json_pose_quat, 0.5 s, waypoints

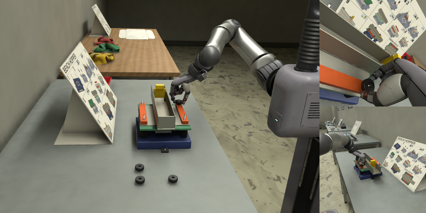R 411 -173 108, 0 1 -100, 89 -46 -1, 9, tips 10 25 104, 13 56 105, 5 37 53, -8 36 47. Base. Camera 617 876 522, -12 -92 -38, -99 11 4
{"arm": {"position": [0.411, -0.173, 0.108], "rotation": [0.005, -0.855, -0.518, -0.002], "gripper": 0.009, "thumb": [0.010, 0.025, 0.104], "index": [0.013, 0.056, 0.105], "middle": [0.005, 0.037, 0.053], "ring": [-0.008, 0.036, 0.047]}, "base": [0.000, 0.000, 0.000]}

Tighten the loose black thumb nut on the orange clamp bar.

{"arm": {"position": [0.411, -0.173, 0.109], "rotation": [0.001, -0.971, -0.239, -0.002], "gripper": 0.000, "thumb": [0.021, 0.054, 0.091], "index": [0.018, 0.028, 0.093], "middle": [0.005, 0.038, 0.053], "ring": [-0.008, 0.035, 0.048]}}
